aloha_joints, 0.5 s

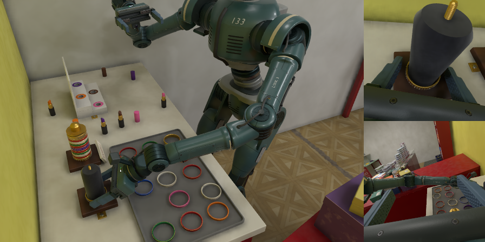R joints 43 47 -15 122 -62 56 -23, 398 -97 382, 15 99 -7, 99 -15 -8, 110. L joints 63 26 -73 53 -100 22 -14, 735 155 34, 73 -42 -54, -50 -87 0, 75. Torso joints 417. Base. Camera 890 762 703, -49 -65 -59, -80 60 0
[1.107, 0.459, -1.271, 0.918, -1.742, 0.393, -0.241, 0.68, 0.756, 0.827, -0.267, 2.127, -1.084, 0.985, -0.397, 1.00, 0.417, 0.000, 0.000, 0.000]

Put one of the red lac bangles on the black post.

[1.072, 0.715, -1.285, 1.347, -2.015, 0.439, 0.119, 0.68, 0.755, 0.827, -0.267, 2.126, -1.083, 0.985, -0.397, 1.00, 0.417, 0.000, 0.000, 0.000]
